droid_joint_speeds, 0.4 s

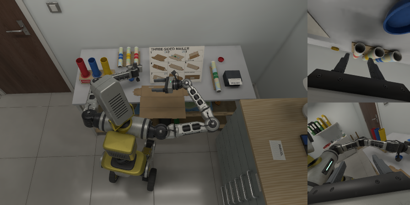R joints 111 75 -96 118 -10 56 -55, 339 -123 326, -9 97 -21, 97 4 -24, 80. L joints 77 17 -87 73 24 -71 -98, 673 107 67, 80 20 -57, -24 97 1, 55. Torso joints 288. Base. Camera -441 -284 1508, 48 10 -87, 20 -98 0

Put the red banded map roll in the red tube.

[0.00, 0.00, 0.00, 0.00, 0.00, 0.00, 0.00, 0.27, -0.12, -0.12, -0.04, -0.37, -0.09, 0.28, 0.01, 0.50, 0.000, 0.000, 0.000, 0.000]
